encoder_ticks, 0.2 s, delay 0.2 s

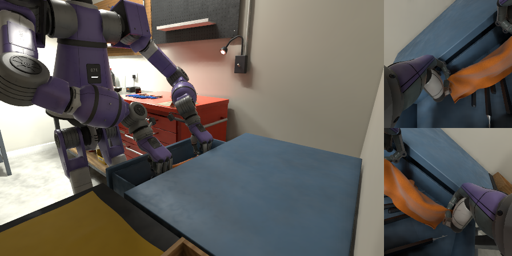R joints 63 19 -104 93 13 -68 95, 399 17 809, -1 0 -100, 100 9 -1, 0, tips 17 35 106, 19 51 108, 6 45 63, -10 43 56. L joints 24 50 -51 103 14 -49 53, 401 221 809, 0 0 -100, -100 8 0, 0, tips 17 -43 105, 23 -55 108, 7 -45 63, -10 -43 56. Torso joints 533. Base. Camera 865 -380 1156, -62 73 -28, 76 65 1
2767,2263,864,3104,2197,1275,3133,0,17,35,106,19,51,108,6,45,63,-10,43,56,2324,2612,1466,3215,2208,1496,2649,0,17,-43,105,23,-55,108,7,-45,63,-10,-43,56,533,0,0,2048

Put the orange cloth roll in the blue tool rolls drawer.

2722,2256,859,3082,2182,1288,3140,0,19,45,100,22,39,100,6,45,63,-10,42,56,2283,2600,1460,3193,2180,1514,2660,0,19,-53,99,21,-45,102,7,-45,63,-10,-43,56,533,0,0,2048
